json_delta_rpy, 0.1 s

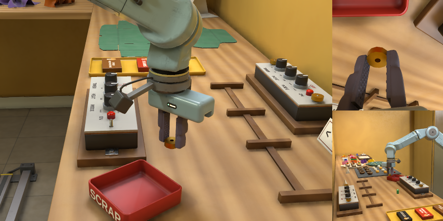R 655 -184 75, 0 1 -100, -70 72 0, 23. Camera 572 -777 398, 12 90 -42, 99 -12 3

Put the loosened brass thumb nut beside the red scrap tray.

{"arm": {"position": {"x": 5.9, "y": -2.1, "z": -12.0}, "rotation": {"roll": 0.2, "pitch": 0.3, "yaw": -11.7}, "grip": 0.19}}
